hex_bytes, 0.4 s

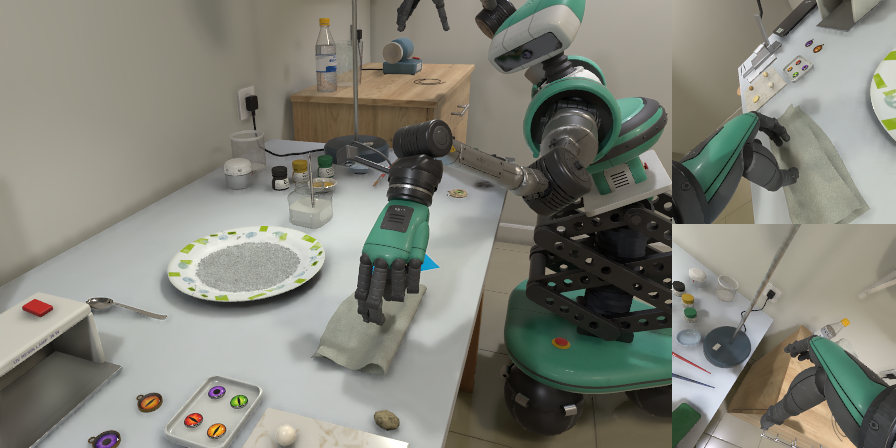R 222 91 1409, 0 100 0, -93 0 37, 96, tips 15 -12 123, 21 106 124, 4 106 125, -13 107 122, -28 104 102. L 49 380 576, -2 100 -1, 42 2 91, 42, tips 15 -18 125, 23 -75 126, 6 -75 125, -10 -41 66, -21 -39 60. Camera 414, -1 42 91, 100 3 0

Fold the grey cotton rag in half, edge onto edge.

8008008008008008000008008008008008008008008008008008008008008008007FF7FE8337F37FF7FD8F0800800800800800800800800800800800800800800800
